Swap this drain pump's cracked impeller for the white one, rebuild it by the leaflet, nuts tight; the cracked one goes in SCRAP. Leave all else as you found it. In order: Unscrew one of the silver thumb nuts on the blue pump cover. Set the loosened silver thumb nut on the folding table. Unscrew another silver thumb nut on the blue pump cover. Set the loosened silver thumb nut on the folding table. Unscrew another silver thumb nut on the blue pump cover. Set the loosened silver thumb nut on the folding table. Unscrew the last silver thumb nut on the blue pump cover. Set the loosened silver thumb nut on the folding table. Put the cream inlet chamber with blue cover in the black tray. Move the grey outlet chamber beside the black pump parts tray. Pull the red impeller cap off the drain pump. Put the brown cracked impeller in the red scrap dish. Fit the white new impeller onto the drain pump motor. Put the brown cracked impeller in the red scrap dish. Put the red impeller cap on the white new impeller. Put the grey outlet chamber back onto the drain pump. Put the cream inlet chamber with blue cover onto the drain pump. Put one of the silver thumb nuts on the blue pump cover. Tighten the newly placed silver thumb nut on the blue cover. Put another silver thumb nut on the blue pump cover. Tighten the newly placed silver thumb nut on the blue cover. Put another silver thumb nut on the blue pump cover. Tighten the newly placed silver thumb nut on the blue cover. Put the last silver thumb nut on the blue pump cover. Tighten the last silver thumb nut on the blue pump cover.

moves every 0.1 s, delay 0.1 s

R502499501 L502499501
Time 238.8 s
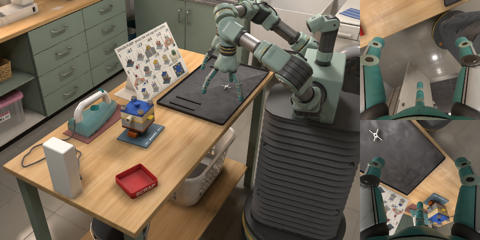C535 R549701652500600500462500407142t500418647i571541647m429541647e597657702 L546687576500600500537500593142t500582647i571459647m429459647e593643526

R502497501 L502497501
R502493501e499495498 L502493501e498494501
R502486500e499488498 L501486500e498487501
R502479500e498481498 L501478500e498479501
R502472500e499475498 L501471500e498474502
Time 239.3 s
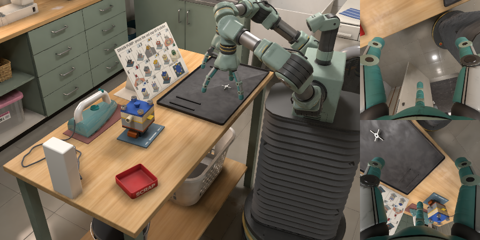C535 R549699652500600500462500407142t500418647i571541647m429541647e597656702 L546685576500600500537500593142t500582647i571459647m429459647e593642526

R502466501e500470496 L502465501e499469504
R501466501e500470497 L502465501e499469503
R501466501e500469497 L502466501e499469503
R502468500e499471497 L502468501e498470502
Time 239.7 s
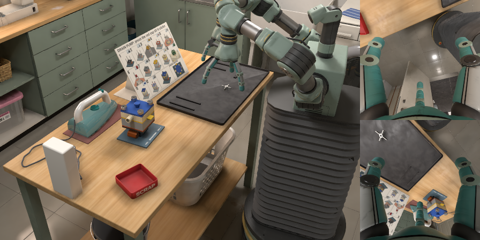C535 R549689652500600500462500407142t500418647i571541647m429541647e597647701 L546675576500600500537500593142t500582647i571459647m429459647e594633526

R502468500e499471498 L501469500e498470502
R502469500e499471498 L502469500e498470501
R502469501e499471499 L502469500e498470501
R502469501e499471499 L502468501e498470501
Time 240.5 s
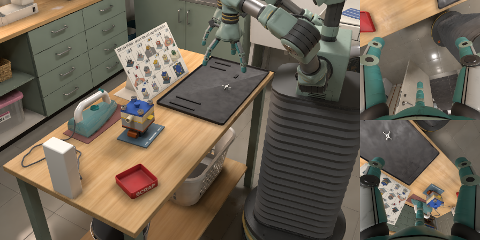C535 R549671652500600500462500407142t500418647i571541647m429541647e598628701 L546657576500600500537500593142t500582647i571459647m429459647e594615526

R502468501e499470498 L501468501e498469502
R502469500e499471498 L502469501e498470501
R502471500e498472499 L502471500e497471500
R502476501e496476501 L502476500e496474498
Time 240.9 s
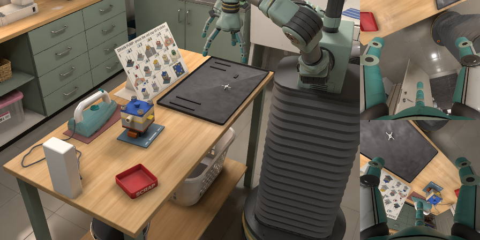C535 R549661652500600500462500407142t500418647i571541647m429541647e597619701 L546647576500600500537500593142t500582647i571459647m429459647e594605527

R502483501e496483501 L502483500e496481498
L502490501e496489499
hold
hold
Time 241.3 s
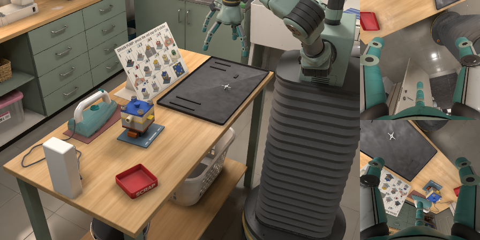C535 R549657652500600500462500407142t500418647i571541647m429541647e597612702 L546643576500600500537500593142t500582647i571459647m429459647e593598526

hold
hold
B500501500
B501505500
B503511501
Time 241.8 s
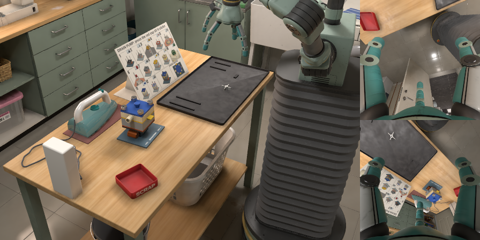C535 R549657652500600500462500407142t500418647i571541647m429541647e597612702 L546642576500600500537500593142t500582647i571459647m429459647e593598525

B505517502
B507524503
B509531503
B510537504
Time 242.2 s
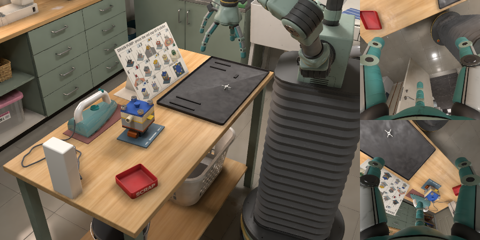C535 R546656647500600500463500407142t500418647i571541647m429541647e592612696 L543642571500600500537500593142t500582647i571459647m429459647e590598520

B511542505
B513547505
B514552505
B515556506
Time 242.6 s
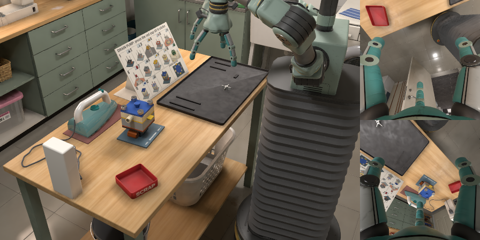C535 R535656631500600500464500407142t500418647i571541647m429541647e581612681 L532642555500600500536500593142t500582647i571459647m429459647e580598505

B516559506
B517561506
B517563507
B517565507
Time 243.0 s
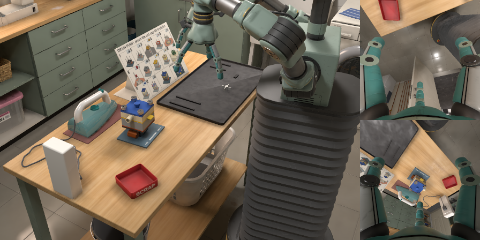C535 R520656609500600500466500406142t500418647i571541647m429541647e565612660 L519642533500600500534500594142t500582647i571459647m429459647e568598484

B518565507
B518565507
B517564507
B517563506
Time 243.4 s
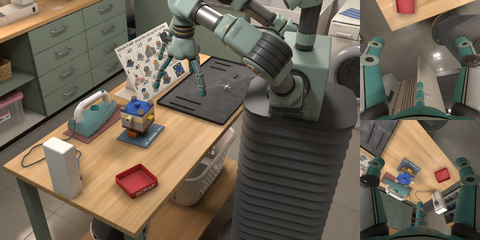C535 R503656583500600500468500405142t500418647i571541647m429541647e548612636 L504642508500600500532500595142t500582647i571459647m429459647e554598460

B516560506
B516557506
B514553506
B514549505
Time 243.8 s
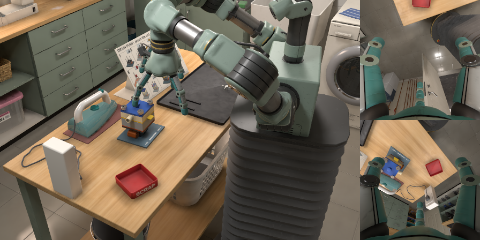C535 R488656560500600500469500405142t500418647i571541647m429541647e532612614 L491643484500600500531500595142t500582647i571459647m429459647e542598438

B512544505
B511539504
B509534504
B507528503
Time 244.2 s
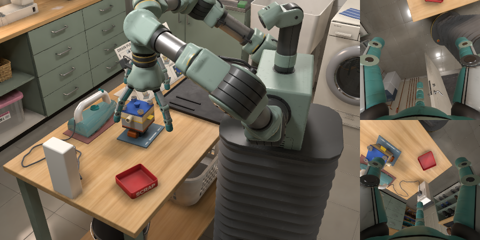C535 R478656542500600500471500404142t500418647i571541647m429541647e521612597 L481643466500600500529500596142t500582647i571459647m429459647e533598421

B505521502
B504514501
B502507501
hold
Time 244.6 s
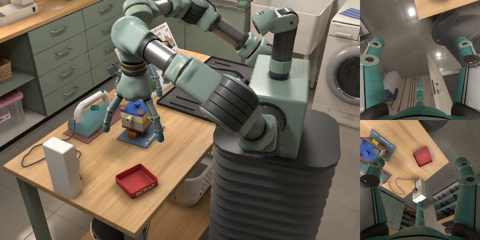C535 R473656533500600500471500404142t500418647i571541647m429541647e515612589 L476643457500600500529499596142t500582647i571459647m429459647e528598412

hold
hold
hold
hold
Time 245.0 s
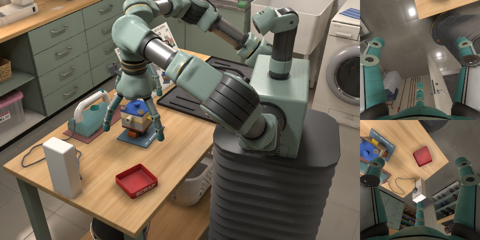C535 R473656534500600500471500404142t500418647i571541647m429541647e515612588 L477642458500600500529500596142t500582647i571459647m429459647e528598412

R501499501t500505500i496498500m504498500
R502499506500501500500t500512500i490494500m510494500
R503498514500503500500t500511500i490494500m510494500
R503498520500504500500t500509499i491495499m509495499
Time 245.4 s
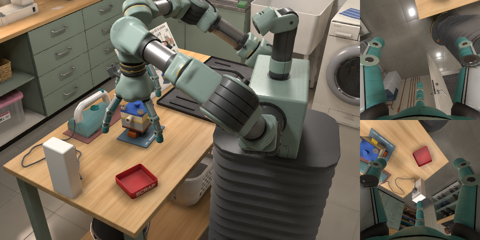C535 R472656533500600500471500404136t500424647i566538647m434538647e515612588 L476643457500600500528499596142t500582647i571459647m429459647e528598411

R502499526500506500500t500506500i491495500m509495500
R502499529500506500500t500505500i490494500m510494500
R502499530500507500500t500506500i490494500m510494500
R502499531500507500500t500507500i490494500m510494500
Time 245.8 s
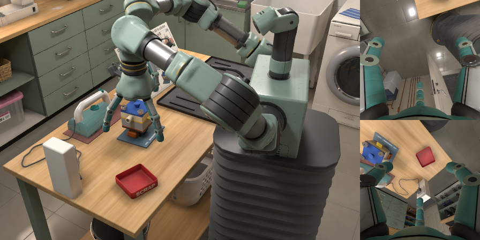C535 R473656540500600500466500406111t500434647i554531647m446531647e516612593 L476642457500600500529500596142t500582647i571459647m429459647e528598411

R502499532500508500500t500508500i490494500m510494500
R502499533500508500500t500508500i490494500m510494500
R503499533500508500500t500508500i490494500m510494500
R503499533500507500500t500508500i490494500m510494500
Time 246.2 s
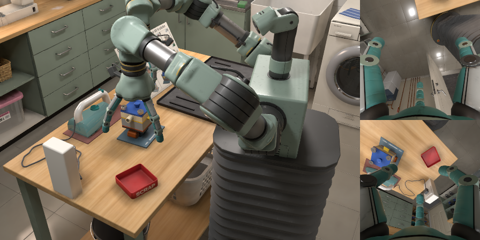C535 R473656549500600500459500409086t500444647i542524647m458524647e519612601 L476642457500600500528500596142t500582647i571459647m429459647e528598411

R503499533500507500500t500509500i489494500m511494500
R502498533500507500500t500511500i489494500m511494500
R502498533500507500500t500512500i489494500m511494500
R502499532500507500500t500512500i491495500m509495500
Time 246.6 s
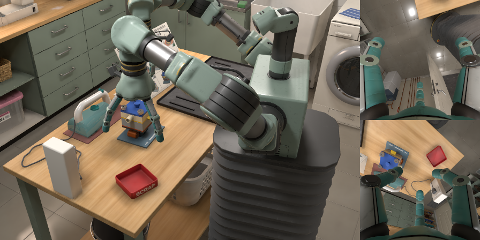C535 R473656559500600500452500412060t500455647i530517647m470517647e522613608 L476642457500600500528500596142t500582647i571459647m429459647e528598411

R502499532500507500500t500512500i495497500m505497500
R502499533500508501500t500513500i497498500m503498500
R502499533500508501500t500505499i493496498m507496498
R502500533501508500500t500518493i476486487m524486487
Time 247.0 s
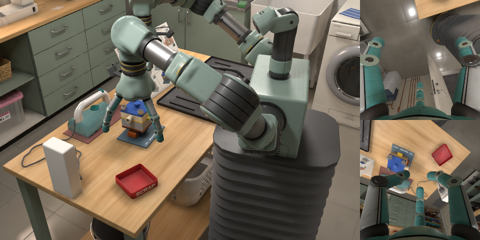C535 R473656569500600499445500416037t500470647i522512647m478512647e525613614 L476642457500600500528500596142t500582647i571459647m429459647e528598411

R502506533501508500500t500504499i496498498m504498498
R502514532500507500500t500516494i485492491m515492491
R502527532500507500500t500495503i513508506m487508506
R502538532500507500500t500495503
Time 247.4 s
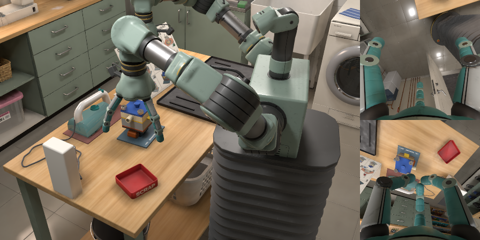C535 R473658579500600500438500421010t500482644i509505641m491505641e528615620 L476642457500600500528500596142t500582647i571459647m429459647e528598411

R502548533500507500500
R502553533500508500500i506503502m494503502
R503557533500508500500
R503558532500508500500
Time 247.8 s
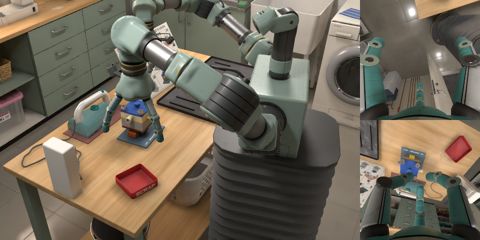C535 R473671588500600500433500426029t500477646i519511646m481511646e529623629 L476642457500600500528500596142t500582647i571459647m429459647e528598411

R503559532500507500500
R503558532500507500500
R502558532500507500500
R502557532500507501500
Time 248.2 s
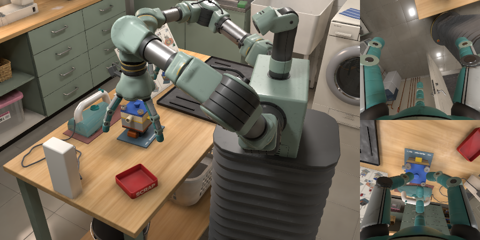C535 R473689598501600500427500432030t500477647i520512646m480512646e532635638 L476642457500600500528500596142t500582647i571459647m429459647e528598411

R502554530500507501500
R502548526500506501500
R502536520500505500500
R502525514
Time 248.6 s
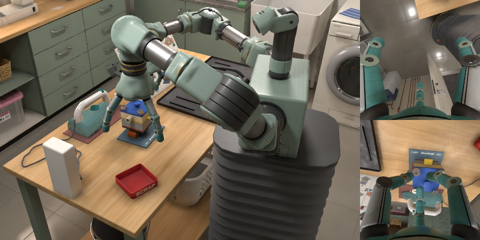C535 R473707608500600500422500437030t500477647i520512646m480512646e534646643 L476642457500600500528500596142t500582647i571459647m429459647e528598411

R502513508
hold
hold
hold
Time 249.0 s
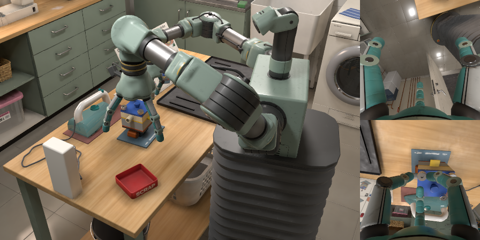C535 R474713611500600500420500439030t500477647i520512646m480512646e535650645 L476642457500600500528500596142t500582647i571459647m429459647e528598411

hold
R501499500
hold
R502498500
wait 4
R498500499
R494503498
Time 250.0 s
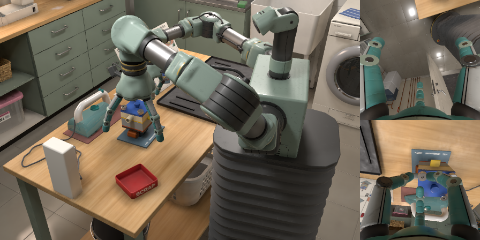C535 R474713611500600500420500440030t500477647i520512646m480512646e536650645 L476642457500600500528500596142t500582647i571459647m429459647e528598411

R493512498
R494520498
R497523498
R499520499t500504500i497498500m503498500
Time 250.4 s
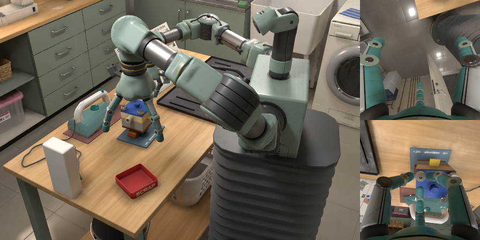C535 R472717611501600500420500440030t500477647i520512646m480512646e534652644 L476642457500600500528500596142t500582647i571459647m429459647e528598411

R500513500t500505500i496498500m504498500
Rt500505500
Rt500505500i496498500m504498500
Rt500499500i501500500m504498500
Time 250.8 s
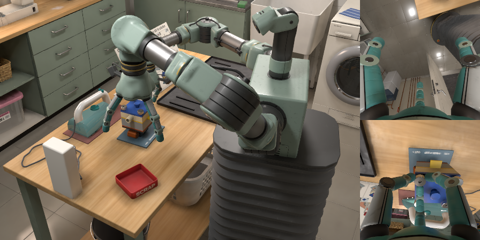C535 R471721611500600500420500440023t500481647i517510647m483510646e533655644 L476642457500600500528500596142t500582647i571459647m429459647e528598411

Rt500503498i496498498m503498498
Rt500508496i490494495m509495495
Rt500511495i488493494m510494494
Rt500510496
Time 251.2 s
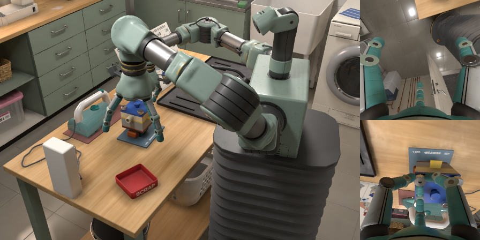C535 R471722611500600500420500440020t500482646i516509646m485509646e533656644 L476642457500600500528500596142t500582647i571459647m429459647e528598411

R501499500500498500500
R501499500500488500500
R501499500500475500500
R501499500500455501500
R501499500500438501500
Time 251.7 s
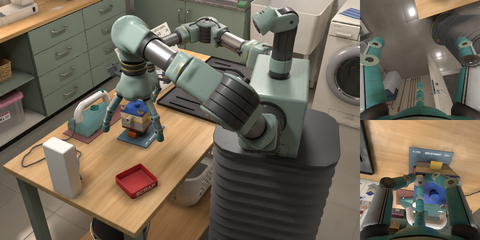C535 R471722611501600500426500432020t500482646i516510646m484508646e533655644 L476642457500600500528500596142t500582647i571459647m429459647e528598411

R501499500500426500500
R501499500500421500500i490492495m511495495
R501499500500419500500t500511495i488491493m513494493
R501499500500418500500t500512495i487490493m515493493
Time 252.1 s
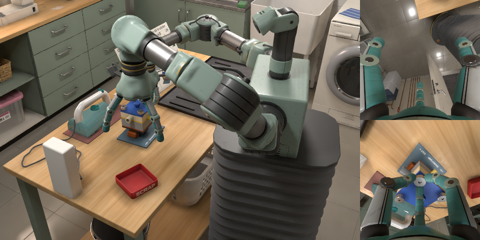C535 R471722611500600500487500401020t500482646i516510646m484508646e533653643 L476642457500600500528500596142t500582647i571459647m429459647e528598411

R501499500500418500500t500513494i486489492m515493492
R501499500500418500500
R502499500500418500500
R502499500500417500500
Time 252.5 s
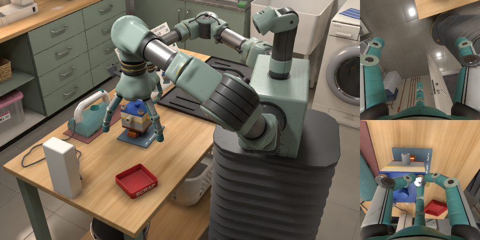C535 R471722610500600500567500425020t500483646i516509646m485509646e532649642 L476642457500600500528500596142t500582647i571459647m429459647e528598411

R502499500500417500500
R501499500500417500500
R501499500500418500500
R501499500500418500500
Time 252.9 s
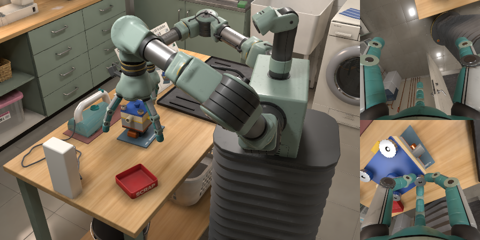C535 R471722610500600500600500503020t500483646i516509646m485509646e532647642 L476642457500600500528500596142t500582647i571459647m429459647e528598411

R501499500500418500500
R501499501500418500500
R501499501500418500500
R501499501500418500500
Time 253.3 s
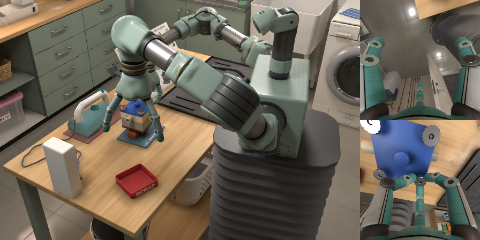C535 R471722610500600501562500578020t500483646i516509646m485509646e532645641 L476642457500600500528500596142t500582647i571459647m429459647e528598411

R501499501500417500500
R501499500500417500500
R501499500500417500500
R501499500500420500500
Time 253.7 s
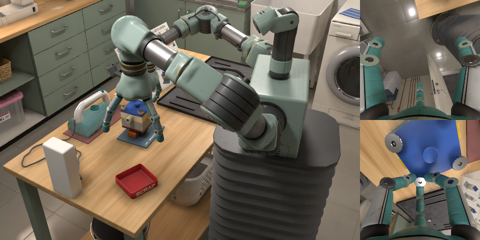C535 R471721610500600500480500598020t500483646i516509646m485509646e532643641 L476642457500600500528500596142t500582647i571459647m429459647e528598411

R501499500500430500500
R501499500500444500500t500509496i489492494m511494495
R501499500500463500500t500503499i496497499m504498499
R501499500500479500500t500499500i501500500m499500500
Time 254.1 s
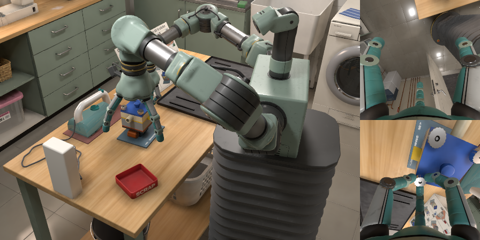C535 R471721611499600500417500556020t500482646i516509646m485509646e532641640 L476642457500600500528500596142t500582647i571459647m429459647e528598411

Rt500498500i502501500m499501500
R501499500500499500500t500497500i503501500m498502500
R501499500500512500500t500496500i504502500m497503500
R501499500500526500500i503501500
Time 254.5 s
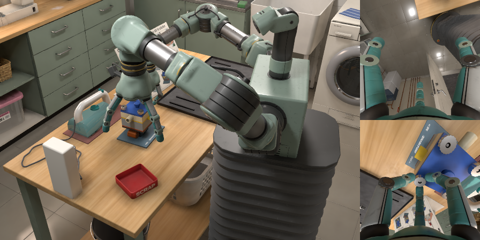C535 R471721610500600500409500541025t500480646i518511646m482509646e532641640 L476642457500600500528500596142t500582647i571459647m429459647e528598411

R502499500500546500500
R502499500500563500500t500498500i501501500m498501500e497502498
R502499500500574500500
R501499500500579500500
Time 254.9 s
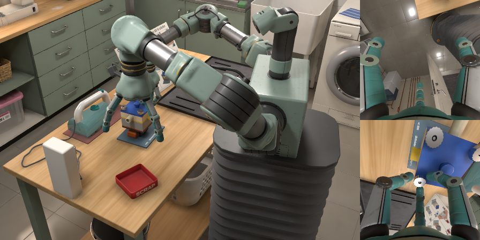C535 R471722610500600500431500572031t500476647i521512646m480512646e532642640 L476642457500600500528500596142t500582647i571459647m429459647e528598411

R501498500500581500500
R501499501500582500500
R501498500500582501500
R502499500500582501500
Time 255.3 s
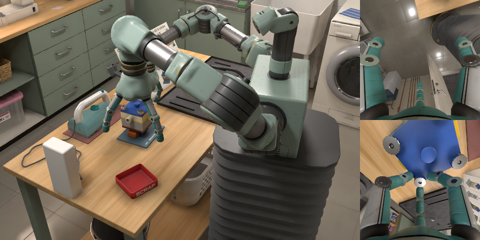C535 R471721610500600500507500600033t500475647i521512646m479512646e532643640 L476642457500600500528500596142t500582647i571459647m429459647e528598411

R502499500500582501500
R502499500500583500500
R501499501500583500500
R501499500500582500500
